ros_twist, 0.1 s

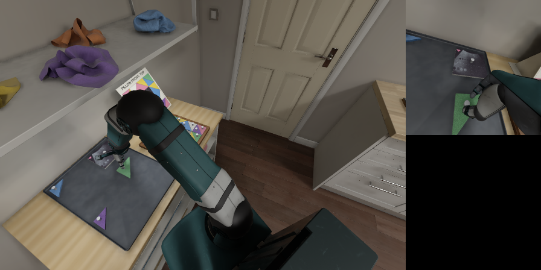R 581 234 53, -23 21 -95, 97 -3 -24, 11, tips 15 28 124, 15 66 125, 6 44 74. Base. Camera 4 129 769, 54 -37 -76, -56 -83 0

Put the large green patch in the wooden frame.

twist: {linear: {x: 0.001, y: 0.001, z: -0.026}, angular: {x: 0.00, y: 0.00, z: 0.00}}
gripper: {position: 0.011}
thumb: {thumb_x: 0.000, thumb_y: 0.000, thumb_z: 0.000}
index: {index_x: 0.000, index_y: 0.000, index_z: 0.000}
middle: {middle_x: 0.000, middle_y: 0.000, middle_z: 0.000}
cmd_vel: {linear: {x: 0.000, y: 0.000}, angular: {z: 0.00}}
